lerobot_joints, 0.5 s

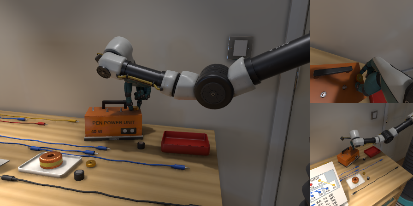R joints 54 26 50 -22 -111 97, 497 -560 927, 1 0 -100, -57 -82 -1, 15, tips 14 25 124, 15 69 126, 6 43 72, -10 40 64, -21 39 58. Torso joints 322. Base. Camera 454 262 1138, -4 -97 -23, -100 3 3
{"j1.pos": 54.1, "j2.pos": 25.5, "j3.pos": 50.1, "j4.pos": -21.5, "j5.pos": -111.1, "j6.pos": 96.6, "grip.pos": 16, "thumb_x.pos": 14.4, "thumb_y.pos": 25.4, "thumb_z.pos": 124.0, "index_x.pos": 15.0, "index_y.pos": 68.8, "index_z.pos": 125.6, "middle_x.pos": 6.4, "middle_y.pos": 42.8, "middle_z.pos": 71.5, "ring_x.pos": -9.5, "ring_y.pos": 40.4, "ring_z.pos": 63.6, "little_x.pos": -21.0, "little_y.pos": 39.0, "little_z.pos": 58.0, "t1.pos": 321.8, "forward.pos": 0.0, "left.pos": 0.0, "turn_left.pos": 0.0}

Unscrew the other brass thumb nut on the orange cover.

{"j1.pos": 58.9, "j2.pos": 24.8, "j3.pos": 41.7, "j4.pos": -22.6, "j5.pos": -111.9, "j6.pos": 103.3, "grip.pos": 10, "thumb_x.pos": 14.4, "thumb_y.pos": 31.4, "thumb_z.pos": 125.0, "index_x.pos": 15.0, "index_y.pos": 62.8, "index_z.pos": 125.6, "middle_x.pos": 6.3, "middle_y.pos": 43.8, "middle_z.pos": 74.2, "ring_x.pos": -9.5, "ring_y.pos": 40.4, "ring_z.pos": 64.8, "little_x.pos": -21.0, "little_y.pos": 39.0, "little_z.pos": 59.5, "t1.pos": 321.8, "forward.pos": 0.0, "left.pos": -0.1, "turn_left.pos": 0.0}
